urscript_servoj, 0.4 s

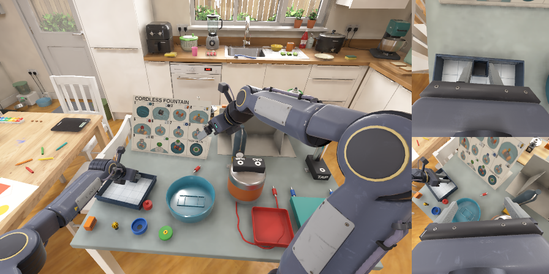R joints -10 5 -23 96 3 38 147, 533 -329 334, 63 13 -77, 21 -98 0, 110. L joints 6 87 57 44 104 -46 -7, 740 -35 42, 43 -39 -82, -67 -74 0, 36. Torso joints 579. Base. Head -28 38. Camera 51 -41 745, 69 -37 -62, -47 -88 0
servoj([-0.1733, 0.0948, -0.3998, 1.6795, 0.0508, 0.6719, 2.5670]) # right
rq_move(0) # right
servoj([0.0997, 1.5208, 0.9896, 0.7746, 1.8163, -0.8042, -0.1195]) # left
rq_move(172) # left
set_torso([0.579])
set_base([0.000, 0.000, 0.0000])
set_head([-0.4863, 0.6648])

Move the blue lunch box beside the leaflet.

servoj([-0.1736, 0.0938, -0.3998, 1.6805, 0.0502, 0.6714, 2.5673]) # right
servoj([0.0859, 1.3745, 1.0266, 0.8324, 1.8540, -0.9209, -0.0725]) # left
rq_move(195) # left
